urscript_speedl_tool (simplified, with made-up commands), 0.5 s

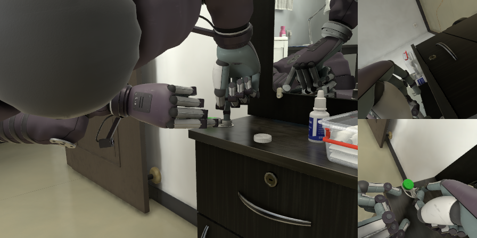R 87 140 599, -4 99 -16, 31 16 94, 0, tips 34 88 105, 30 118 140, 6 31 67, -9 30 62, -21 30 57. L 49 137 618, 87 20 44, -46 2 89, 27, tips 15 -11 139, 15 -72 141, 6 -35 80, -9 -32 70, -22 -32 62. Camera 789, -1 21 98, 100 4 0

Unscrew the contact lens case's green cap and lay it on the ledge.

right: speedl(in_tool([0.000, -0.001, 0.004, 0.02, -0.01, 0.00]), a=5)
right: rq_move(255)
right: set_thumb([0.000, 0.000, 0.000])
right: set_index([-0.001, -0.006, 0.001])
right: set_middle([0.000, 0.000, 0.000])
right: set_ring([0.000, 0.000, 0.000])
right: set_little([0.000, 0.000, 0.000])
left: speedl(in_tool([0.000, 0.000, 0.000, 0.00, 0.00, 0.00]), a=5)
left: rq_move(195)
left: set_thumb([0.000, 0.000, 0.000])
left: set_index([0.000, 0.000, 0.000])
left: set_middle([0.000, 0.000, 0.000])
left: set_ring([0.000, 0.000, 0.000])
left: set_little([0.000, 0.000, 0.000])
